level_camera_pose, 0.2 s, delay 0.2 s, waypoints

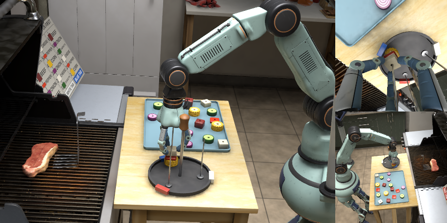R 55 813 1279, 2 100 -4, 44 -4 -90, 35, tips 0 -25 146, 22 12 146, -23 13 146. Base. Camera 1832, 3 47 88, 100 -6 0
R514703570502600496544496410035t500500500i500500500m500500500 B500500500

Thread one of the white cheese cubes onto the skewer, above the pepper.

R514703570502600496543496410034t500499500i501501500m499501500
